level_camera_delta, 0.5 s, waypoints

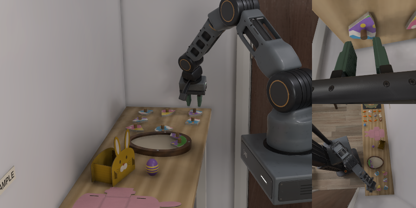R 127 634 1896, 8 94 33, -97 0 25, 30. Base. Camera 690, -1 32 95, 100 3 0

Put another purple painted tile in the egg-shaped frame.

R502522506501499500500 B500500500
